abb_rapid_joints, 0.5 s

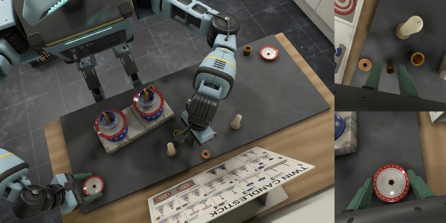R joints 124 36 -106 66 -41 68 -84, 617 -172 32, -11 63 -77, 98 18 0, 68. L joints 117 36 -79 80 -90 89 -36, 612 200 66, 4 -17 -99, -99 -17 -1, 32. Torso joints 339. Base. Camera 886 70 916, -43 9 -90, 37 92 -8
T_ROB_R: MoveAbsJ [124.3,35.7,-106.3,65.7,-41.2,68.4,-84.1], vmax, fine, tool0;
T_ROB_R: g_MoveTo 68.4;
T_ROB_L: MoveAbsJ [117.2,35.7,-79.0,79.8,-89.6,89.5,-36.4], vmax, fine, tool0;
T_ROB_L: g_MoveTo 31.8;
Set_torso [338.7];
Set_base [0.0,0.0,0.0];

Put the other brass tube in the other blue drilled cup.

T_ROB_R: MoveAbsJ [124.2,35.7,-106.3,65.7,-41.2,68.4,-84.1], vmax, fine, tool0;
T_ROB_R: g_MoveTo 58.4;
T_ROB_L: MoveAbsJ [117.4,35.7,-78.9,79.9,-89.5,89.7,-36.3], vmax, fine, tool0;
T_ROB_L: g_MoveTo 0.0;
Set_base [-0.1,0.1,0.0];
